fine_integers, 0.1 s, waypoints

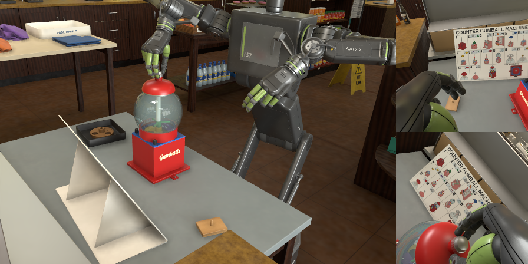R 432 -199 372, -2 1 -100, 99 15 -1, 28, tips 14 25 124, 24 68 125, 6 68 125, -10 41 63, -22 40 56. L 379 145 341, -1 -51 -86, -100 0 1, 70, tips 15 -5 125, 24 -89 125, 6 -89 125, -10 -41 66, -21 -39 60. Base. Camera 1319 616 722, -73 -53 -43, -60 80 5
43226,-19926,37225,-20360,-23706,84,2768,1438,2539,12410,2353,6790,12533,600,6826,12511,-1018,4098,6296,-2164,3958,5620,37929,14527,34146,19190,-19191,5131,6963,1505,-451,12462,2382,-8879,12526,598,-8950,12512,-978,-4065,6639,-2101,-3888,5953,0,0,0

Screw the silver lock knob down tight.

43303,-19948,37183,-15721,-27029,-53,2719,1463,2572,12408,2349,6783,12530,601,6670,12515,-1018,4099,6442,-2134,3968,5807,38026,14624,34087,19193,-19196,5135,6875,1532,-465,12459,2338,-8781,12538,596,-8967,12514,-981,-4068,6644,-2160,-3858,5964,-25,49,0
